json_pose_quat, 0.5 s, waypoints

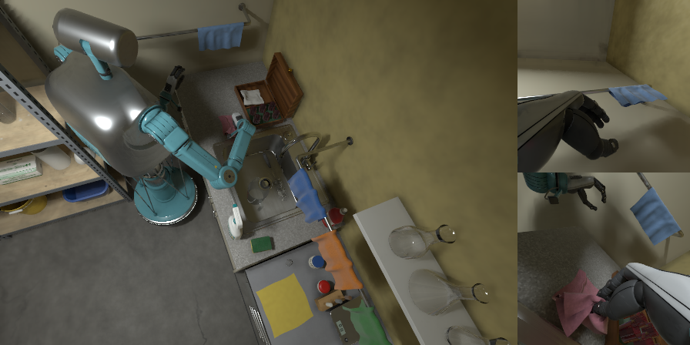R 428 -283 92, 16 11 -98, 56 81 19, 0, tips 14 39 125, 22 51 126, 4 48 125. L 426 101 190, 97 21 -11, -11 -2 -99, 33, tips 15 -23 124, 21 -71 125, 4 -71 125. Base. Camera -234 -733 1278, 40 14 -91, 61 -78 15
{"right": {"position": [0.428, -0.283, 0.092], "rotation": [0.061, 0.301, 0.949, 0.078], "gripper": 0.000, "thumb": [0.014, 0.039, 0.125], "index": [0.022, 0.051, 0.126], "middle": [0.004, 0.048, 0.125]}, "left": {"position": [0.426, 0.101, 0.190], "rotation": [0.520, -0.579, 0.468, -0.419], "gripper": 0.033, "thumb": [0.015, -0.023, 0.124], "index": [0.021, -0.071, 0.125], "middle": [0.004, -0.071, 0.125]}, "base": [0.000, 0.000, 0.000]}

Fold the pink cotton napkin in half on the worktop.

{"right": {"position": [0.443, -0.261, 0.095], "rotation": [0.043, 0.302, 0.952, -0.020], "thumb": [0.018, 0.065, 0.113], "index": [0.019, 0.032, 0.117], "middle": [0.005, 0.042, 0.122]}, "left": {"position": [0.427, 0.101, 0.190], "thumb": [0.015, -0.024, 0.124]}}
